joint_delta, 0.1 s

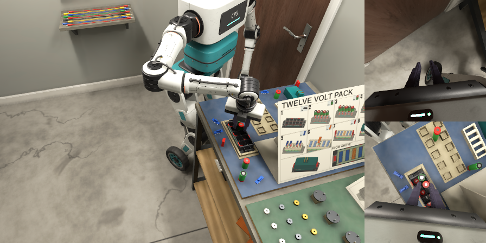R joints 90 67 -89 99 105 -87 -77, 432 -306 924, -9 26 -96, 94 33 0, 29. L joints -1 37 -75 57 -159 23 -87, 110 331 369, 0 0 -100, 57 -82 0, 30. Torso joints 347. Base. Camera 689 -947 1672, -45 50 -74, 74 67 0

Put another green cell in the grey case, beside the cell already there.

R500500500501499501501507 L500500500501499500500500
